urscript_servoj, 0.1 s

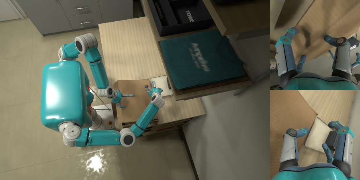R joints 73 28 -44 65 -87 69 -131, 601 -14 137, 11 70 -71, 99 -15 0, 58, tips 0 -31 123, 53 0 123, 0 40 123, -98 0 106. L joints 149 12 -113 107 112 -44 18, 359 -64 151, 41 -1 -91, 1 100 0, 75, tips 0 40 123, 64 0 123, 0 -48 123, -98 0 106. Torso joints 370. Base. Camera 376 -457 1226, 7 39 -92, 98 -19 0
servoj([1.2815, 0.4828, -0.7697, 1.1279, -1.5219, 1.2055, -2.2789]) # right
rq_move(139) # right
set_thumb([0.000, -0.031, 0.123]) # right
set_index([0.053, 0.000, 0.123]) # right
set_middle([0.000, 0.040, 0.123]) # right
set_ring([-0.098, 0.000, 0.106]) # right
servoj([2.6000, 0.2154, -1.9781, 1.8673, 1.9600, -0.7649, 0.3125]) # left
rq_move(104) # left
set_thumb([0.000, 0.040, 0.123]) # left
set_index([0.064, 0.000, 0.123]) # left
set_middle([0.000, -0.048, 0.123]) # left
set_ring([-0.098, 0.000, 0.106]) # left
set_torso([0.370])
set_base([0.000, 0.000, 0.0000])

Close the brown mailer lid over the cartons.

servoj([1.2752, 0.4798, -0.7722, 1.1240, -1.5235, 1.2000, -2.2857]) # right
set_ring([-0.096, 0.000, 0.107]) # right
servoj([2.5966, 0.2151, -1.9795, 1.8635, 1.9592, -0.7650, 0.3096]) # left
rq_move(103) # left
set_index([0.064, 0.000, 0.124]) # left
set_middle([0.000, -0.049, 0.122]) # left
set_base([0.000, 0.000, 0.0002])
